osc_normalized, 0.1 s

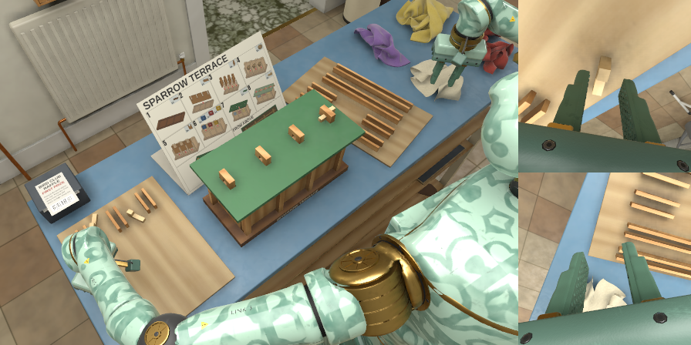R 417 -323 264, 1 1 -100, 65 76 1, 34. L 425 649 59, 15 14 -98, -71 71 0, 30. Base. Camera -41 471 1005, 48 -26 -83, -48 -88 0

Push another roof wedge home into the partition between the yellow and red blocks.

[0.000, 0.000, 0.000, 0.000, 0.000, 0.000, 0.38, 0.002, -0.004, -0.054, 0.000, 0.000, -0.007, 0.46, 0.000, 0.000, 0.000]
